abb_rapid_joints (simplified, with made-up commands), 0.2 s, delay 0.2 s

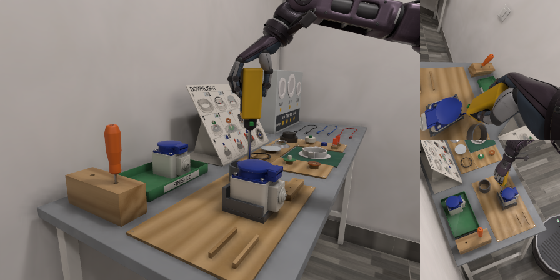R joints 84 107 -68 111 103 -69 -11, 349 -440 255, -1 -3 -100, 96 27 -1, 37, tips 12 14 104, 17 64 105, 3 64 105, -11 65 102, -23 60 92. Torso joints 646. Base. Camera 268 138 283, 28 -93 -23, -96 -29 0
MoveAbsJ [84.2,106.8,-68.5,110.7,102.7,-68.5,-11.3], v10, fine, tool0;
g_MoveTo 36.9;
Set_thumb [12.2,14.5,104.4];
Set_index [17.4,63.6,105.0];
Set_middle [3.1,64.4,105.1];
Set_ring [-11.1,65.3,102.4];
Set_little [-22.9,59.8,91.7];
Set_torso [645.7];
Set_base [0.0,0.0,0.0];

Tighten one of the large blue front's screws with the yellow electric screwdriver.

MoveAbsJ [84.0,106.9,-69.0,110.6,102.7,-68.0,-11.5], v10, fine, tool0;
g_MoveTo 21.7;
Set_thumb [13.0,35.4,99.4];
Set_index [17.4,53.6,103.2];
Set_middle [3.6,57.6,104.0];
Set_ring [-10.9,62.1,102.1];
Set_little [-22.8,59.7,91.7];
Set_base [-0.1,0.0,0.0];
